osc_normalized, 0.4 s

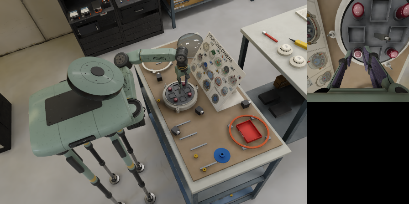R 604 170 81, 0 0 -100, -100 -1 0, 31. Base. Camera 236 -816 1312, 9 60 -80, 93 -33 -14

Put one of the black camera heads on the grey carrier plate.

[-0.110, 0.148, 0.140, -0.001, -0.001, -0.042, 0.40, 0.000, 0.000, 0.000]
